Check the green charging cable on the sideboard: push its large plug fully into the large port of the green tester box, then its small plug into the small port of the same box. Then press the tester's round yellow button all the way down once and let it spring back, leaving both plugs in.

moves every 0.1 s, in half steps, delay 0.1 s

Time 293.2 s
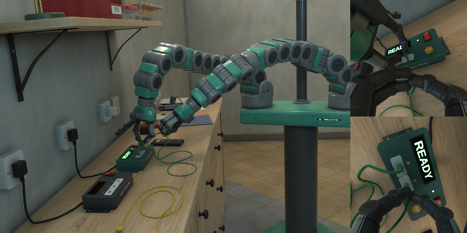C513 R463597590480598505413480545043t500496642i512604627m488507645e514527637 L482591593422562493530547583000t500507630i512497630m488498632e588527629

R501502497506488498500e506502487
R499502498504488501500e504506488
Re502504493
R500500500502498499500
L500500500
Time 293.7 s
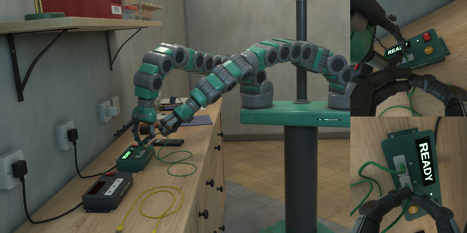C513 R463597590480598507409479535042t500496642i512604627m488507645e515528635 L482591594422562493530547583000t500507630i512497630m488498632e588527629

R500500500
hold
hold
hold
hold
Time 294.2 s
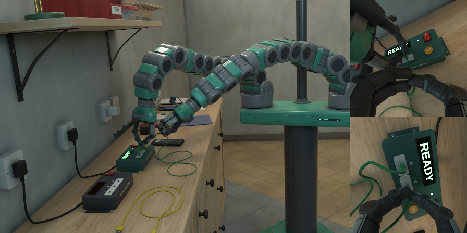C513 R463597590481598507409479535042t500496642i512604627m488507645e515529635 L482591594422562493530547583000t500507630i512497630m488498632e588527629

R499498498
hold
hold
R498498501
hold
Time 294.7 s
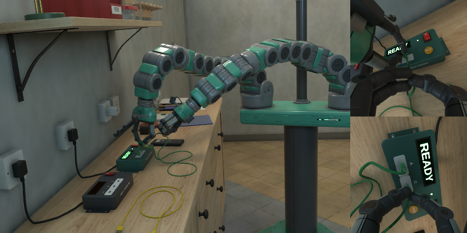C513 R463597590481598507409479535042t500496642i512604627m488507645e515529634 L482591594422562493530547583000t500507630i512497630m488498632e588527629

hold
Re506486498
R500502500
hold
hold
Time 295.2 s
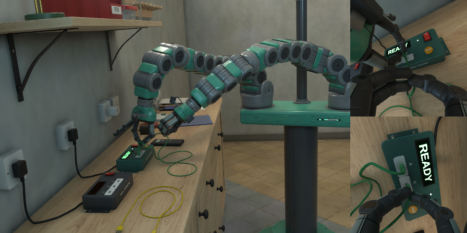C513 R462597590480598507409479535042t500496642i512604627m488507645e515528634 L482591593422562493530547583000t500507630i512497630m488498632e588527629

hold
hold
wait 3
R503502501
hold
hold
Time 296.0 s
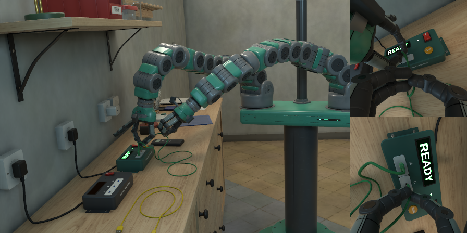C513 R463597590480598507409479535042t500496642i512604627m488507645e515527634 L482591594422562493530547583000t500507630i512497630m488498632e588527629

hold
hold
L502502499
L504506499
L505510496
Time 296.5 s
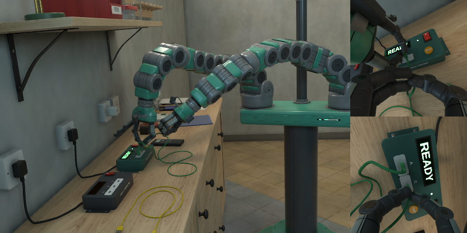C513 R463597590480598507409479535042t500496642i512604627m488507645e515527634 L482591593422562493530547583000t500507630i512497630m488498632e588527629

R500500500500498500500 L506514494
R498500501499494498500 L506516494
R498500501497490497500 L506518494
R498500501497486497500 L506518494
R498500501497486497500 L506516494
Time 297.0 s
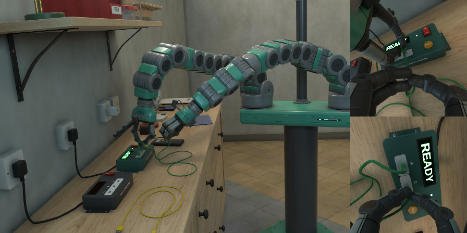C513 R463598590481598506407481531042t500496642i512604627m488507645e515526635 L484595592422562493530547583000t500507630i512497630m488498632e589529628

R498500501496486495500 L506510494
R497502503496486495500 L505506496
R499502503498486494500
R499500503499486496500 L502502499
R497500503497484497500
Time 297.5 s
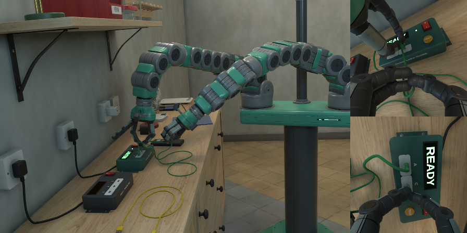C513 R463598590485599501403485519042t500496642i512604627m488506645e513524638 L485598591422562493530547583000t500507630i512497630m488498632e589531628

R497500503497486497500
R496500501497492497500t500502498m500497499
Rt500503498m500495498
Rt500504497m500494497
R497498499500500500500t500507497m500493497
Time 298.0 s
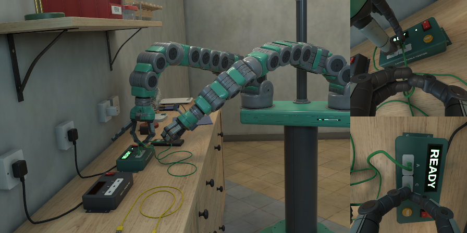C513 R463598590487599498401488510043t500495642i512604627m488506645e511523641 L485598591422562493530547583000t500507630i512497630m488498632e589531628

Rt500508496
hold
hold
R498500501
R499500503
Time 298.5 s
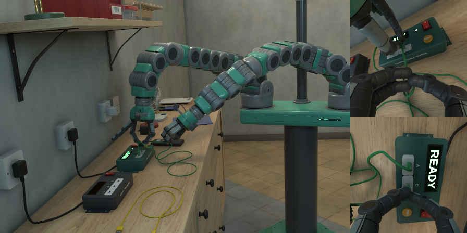C513 R463598590488599498401488510043t500495642i512604627m488506645e511523640 L485598591422562493530547583000t500507630i512497630m488498632e589531628

R499500504
hold
R501498502
Rt500505498m500497499
Rt500507497m500496499
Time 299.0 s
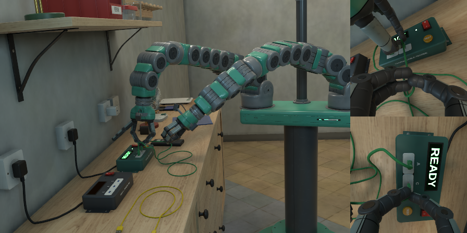C513 R463598591487599498401488510042t500496642i512604627m488506645e512521641 L485598591422562493530547583000t500507630i512497630m488498632e589531628

Rt500508496m500495498
Rm500493497
Rt500508496
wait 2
R498500501504500501500
R500500500506500500500
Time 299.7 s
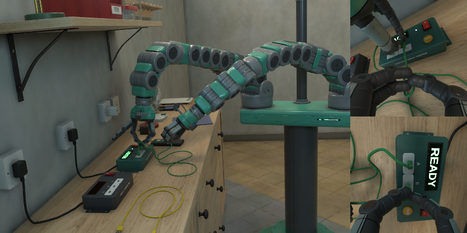C513 R463598591487599498401488510042t500496642i512604627m488506645e512521641 L485598591422562493530547583000t500507630i512497630m488498632e589531628

R499500498506500500500
R499500498506500500500
R499500498506500500500
R499500498506500500500e504534475
R499500498506500500500e512536466
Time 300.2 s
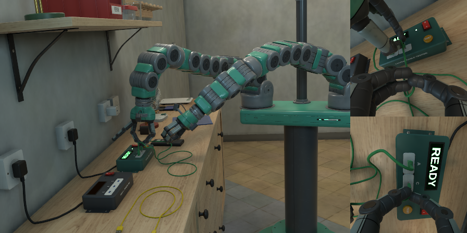C513 R463598591488599504401487510042t500496642i512604627m488506645e511528638 L485598591422562493530547583000t500507630i512497630m488498632e589531628

R499500498507500502500e519540462
Re514532474
R501500502503500501500
hold
R501500502 L500498500
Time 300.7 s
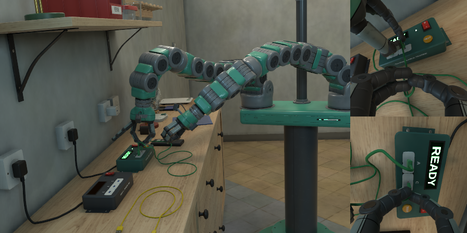C513 R463598591487599507401486509042t500496642i512604627m488506645e514534632 L485598591422562493530547583000t500507630i512497630m488498632e589531628

hold
L500500500
R499500498
hold
R500500500
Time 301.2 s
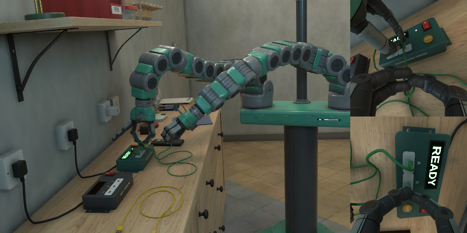C513 R463598590487599507401486509042t500497642i512604627m488506645e514534632 L485598591422562493530547583000t500507630i512497630m488498632e589531628

hold
hold
R500502500
hold
R500502500
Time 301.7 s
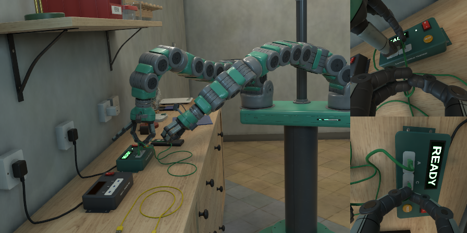C513 R463598591487599508401486509042t500497642i512604627m488506645e514533632 L485598591422562493530547583000t500507630i512497630m488498632e589531628

hold
R499504498
hold
hold
Rt500501499m500497499
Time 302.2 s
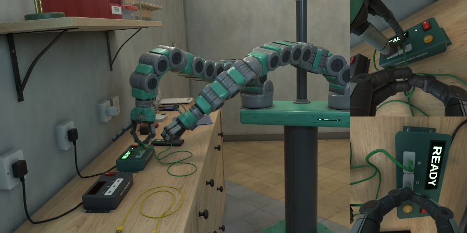C513 R463598591487599508401486509041t500497642i512604627m488506645e514533632 L485598591422562493530547583000t500507630i512497630m488498632e589531628

Rm500495498
Rm500493497
hold
Rt500502498m500493497
Rt500504498
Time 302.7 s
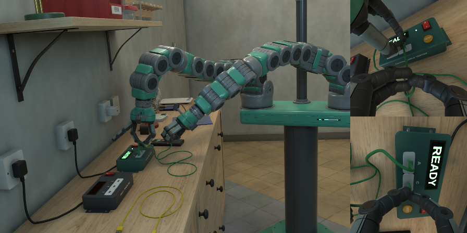C513 R463598591487599508401486509042t500496642i512604627m488505645e514533632 L485598591422562493530547583000t500507630i512497630m488498632e589531628

hold
R500502500500502500500
R500502500499510503500e510476499
R500502500495518504500e516456503
R500502500493522504500
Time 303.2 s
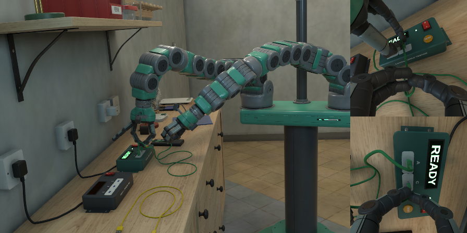C513 R463598590486599507402485514042t500496642i512604627m488505645e515532632 L485598591422562493530547583000t500507630i512497630m488498632e589531628

R500500500493524504500m500498499
R501500502493526504500t500506497 L500496500
R502500499494524506500t500507497m500496499 L498494501
R500500500494524506500t500507496m500494498 L496488501
R501500502494524506500t500507496 L494486502
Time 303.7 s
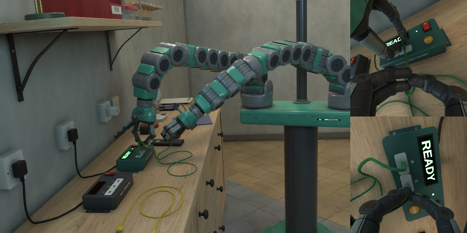C513 R463598591483598505408482536042t500497641i512604627m488507645e518524633 L485597591422562493530547583000t500507630i512497630m488498632e589531628

R500500500494524506500 L494482502
R501500502493522504500 L492482503
R501500502497516503500 L492482503
L493484504
L495488504
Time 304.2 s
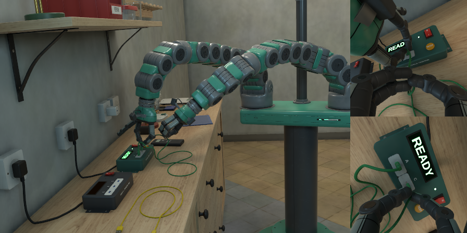C513 R463598591480598504417481553042t500497641i512604627m488507646e521520633 L483592592422562493530547583000t500507630i512497630m488498632e588528628

R498500501 L497492503
L500496500
hold
hold
hold
Rt500496500m500503500
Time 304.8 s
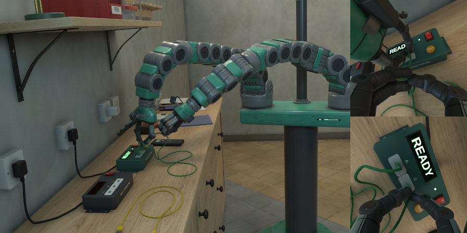C513 R463598591480598504417481553042t500497642i512604627m488507646e521520633 L483590592422562493530547583000t500507630i512497630m488498632e588527628

hold
Rt500496500
Rt500495500m500503499
Rt500495500m500503499
Rt500494501m500504500
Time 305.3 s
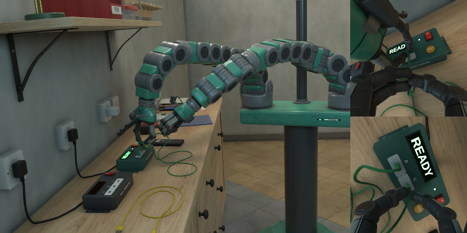C513 R463598591480598504417481553049t500491641i512604627m488511645e521520633 L482590592422562493530547583000t500507630i512497630m488498632e588527629

R500500500t500493501m500506501
Rt500494502m500506502
Rm500506501
Rt500498501m500504501
Rt500498501
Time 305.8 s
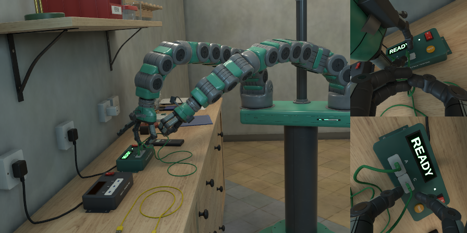C513 R463598591480598504417481553061t500483643i512604627m488518646e521520633 L483590592422562493530547583000t500507630i512497630m488498632e588527629

Rt500498501
Rt500497501
R497500499498510501500t500497501
R497500497499522503500t500498501
R497502497499526503500
R499506496499526503500
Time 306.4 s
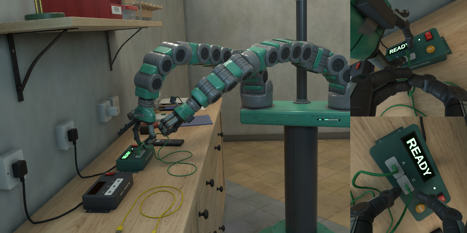C513 R462598591479598505423481561065t500479645i512604627m488519647e521521632 L483590592422562493530547583000t500507630i512497630m488498632e588527629

R499508496499526503500
R498504494499526504500
R497504497499526504500
R498510501499526503500
R497508499499526503500e498536488
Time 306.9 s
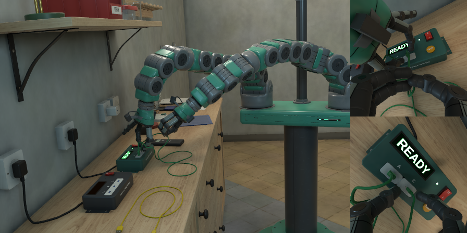C513 R462600590478597509441480578066t500479645i512604627m488519647e522528628 L483590592422562493530547583000t500507630i512497630m488498632e588527629

R499506498499524503500e495528491
R500504500501516502500e496516495
Re497506499 L500500500
hold
R500502500
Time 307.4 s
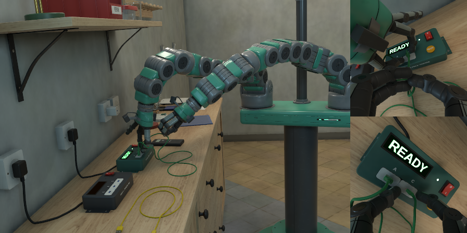C513 R462601590478597512453479586066t500479645i512604627m488519647e521534626 L483590592422562493530547583000t500507630i512497630m488498632e588527628

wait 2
Rt500503501m500497501
hold
Rt500504501
Rt500506500m500496500
Rt500506499m500496500
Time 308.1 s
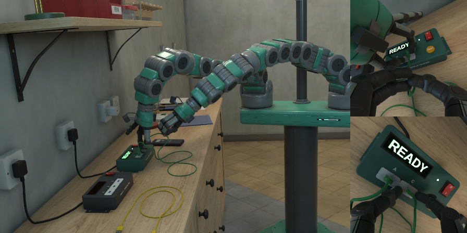C513 R462601590478597512453479586062t500482646i512604627m488517648e521534626 L482590592422562493530547583000t500507630i512497630m488498632e588527629

Rt500507499m500496500
Rt500507498m500495499
Rt500505499m500495499
Rt500507498m500495499
Rt500507498
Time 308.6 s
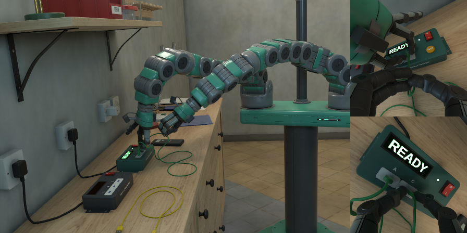C513 R462601590478597512453479586052t500490645i512604627m488514648e521534626 L482590592422562493530547583000t500507630i512497630m488498632e588527629

Rt500508497
Rt500509497
Rt500509496
R498498501
R500498500502500499500e489526498
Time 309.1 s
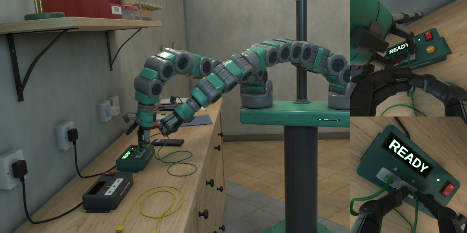C513 R462601590478597512453479586050t500493645i512604627m488515649e521534626 L482590592422562493530547583000t500507630i512497630m488498632e588527629

R500500500504500499500e484530501
R503500501e485518505
Re491514503
R501500504
hold
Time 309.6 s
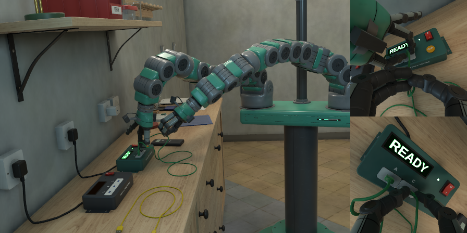C513 R462601589479597513453478585049t500494644i512604627m488516649e519539627 L483590592422562493530547583000t500507630i512497630m488498632e588527628

hold
R501500502
hold
hold
R497498499e501444508
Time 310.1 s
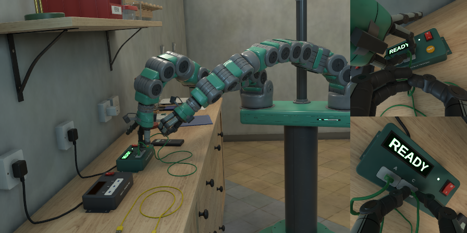C513 R462601590479597513453478585048t500495644i512604627m488516649e518544626 L482590592422562493530547583000t500507630i512497630m488498632e588527629

R497498499498500501500
R501498502496500499500
R500498500494500500500
R501500497494500502500
R501500497494500502500
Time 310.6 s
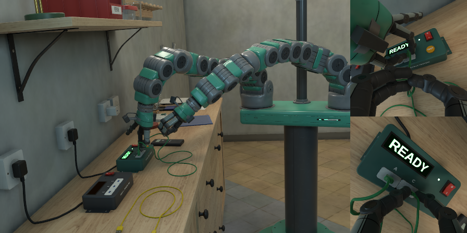C513 R462601590479597511453480586048t500495644i512604627m488516649e518531629 L482590592422562493530547583000t500507630i512497630m488498632e588527629

R501498497494500502500
R501500497496500499500
hold
R499500498498500501500
hold
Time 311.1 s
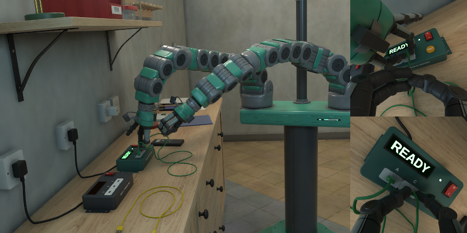C513 R462601589478597507453483587047t500496643i512604627m488517649e519526631 L482590592422562493530547583000t500507630i512497630m488498632e588527629

hold
hold
hold
R499500498498500501500
R499500496
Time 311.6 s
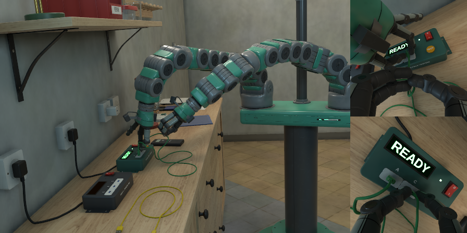C513 R462601589478597507453483587047t500496643i512604627m488517649e519526631 L483590592422562493530547583000t500507630i512497630m488498632e588527629

R501500496498500501500
hold
R501500497497498499500t500493502
hold
R500500500498500501500
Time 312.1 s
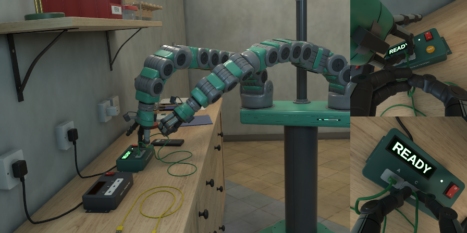C513 R462601588478597506453484587048t500496644i512604627m488517649e519525631 L482590592422562493530547583000t500507630i512497630m488498632e588527629

R500500500t500497500
Rt500501499
Rt500505498
hold
hold
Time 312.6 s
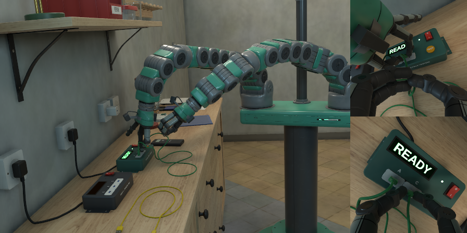C513 R462600588477597505453485587052t500490645i512604627m488513648e520524631 L483590592422562493530547583000t500507630i512497630m488498632e588527629

Rt500502500
R500500500t500503500
Rt500493503m500499499
Rt500492502
Rt500494501m500500499
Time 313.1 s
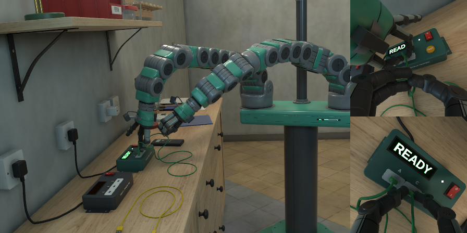C513 R462600588477597505453485587051t500491646i512604627m488513648e520524631 L482590592422562493530547583000t500507630i512497630m488498632e588527629

Rt500497500m500499499
Rt500502499
Rt500503499
Rt500504499
hold
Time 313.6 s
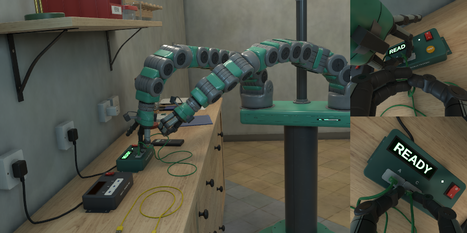C513 R462601588477597505453485587055t500486646i512604627m488512647e520524631 L482590592422562493530547583000t500507630i512497630m488498632e588527629

hold
Rt500502500m500499500
Rt500503499
Rt500504499m500498499
Rt500505498m500497499
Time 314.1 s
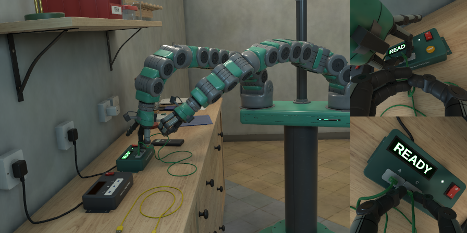C513 R462601588477597505453485587052t500489646i512604627m488512647e520524631 L482590592422562493530547583000t500507630i512497630m488498632e588527629

Rt500505498m500493497
Rt500504498
Rt500502498
hold
Rt500501499
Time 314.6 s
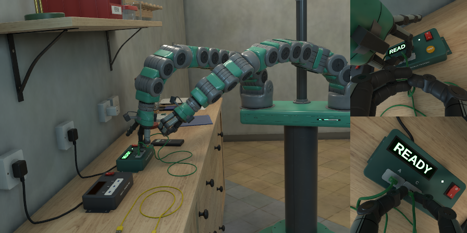C513 R462601588477597505453485587050t500490645i512604627m488512646e520524631 L482590592422562493530547583000t500507630i512497630m488498632e588527629

Rt500502499
hold
hold
hold
hold
R499500503499504503500 L499500498
